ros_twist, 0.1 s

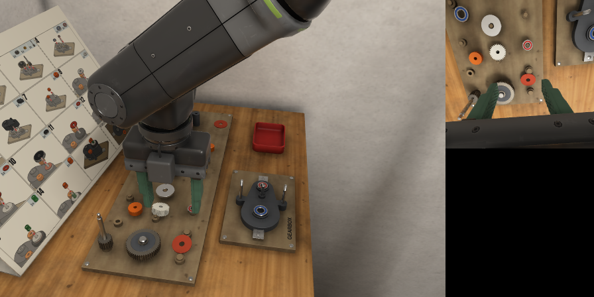R 502 189 82, 0 0 -100, -67 -74 0, 63. Camera 128 360 498, 65 -45 -61, -56 -83 2

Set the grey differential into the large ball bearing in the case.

twist: {linear: {x: -0.004, y: 0.145, z: -0.052}, angular: {x: 0.00, y: 0.00, z: 0.00}}
gripper: {position: 0.063}
